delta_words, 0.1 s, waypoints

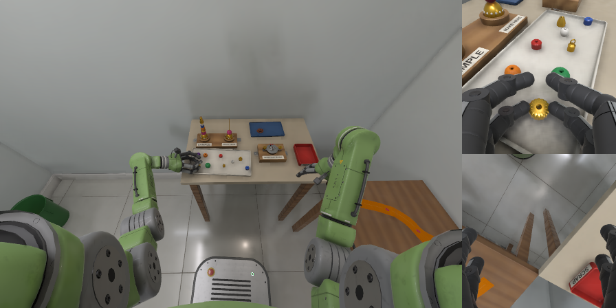R 329 596 291, 0 100 0, -60 0 80, 126, tips 18 -74 147, 18 74 147, -18 74 147, -18 -74 147. L -167 718 482, 82 47 33, 37 1 -93, 11, tips 18 14 146, 18 -13 146, -18 -18 147, -18 19 147. Base. Camera 1530, 0 80 60, 100 0 0

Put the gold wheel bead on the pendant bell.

R away 1 tipaway 0 L down 1 ccw 1 close 2t500499500i500501500m500504498r500494498 B500500500
